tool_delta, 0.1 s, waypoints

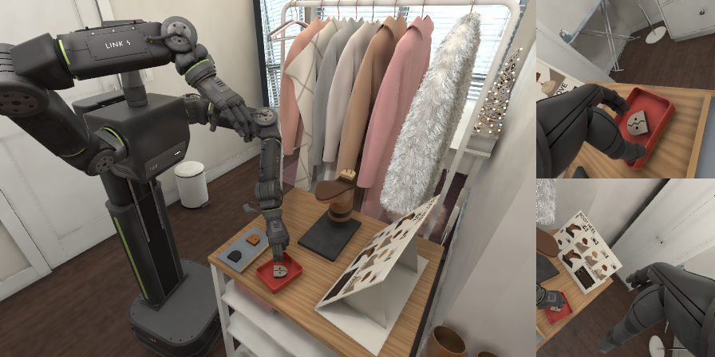R -83 234 571, 0 100 0, 90 0 -43, 81, tips 13 -10 103, 18 89 104, 3 90 105, -11 90 102, -24 88 86. L 12 684 636, 0 100 1, -29 -1 96, 54, tips 13 -6 105, 20 -72 105, 6 -72 105, -8 -33 55, -18 -32 50. Base. Camera 761, -1 53 85, 100 1 0

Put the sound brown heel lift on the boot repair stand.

R501500500500500500500 L513533490500500483502t500501500i500499500m500499500r500500500l500500500 B501499500
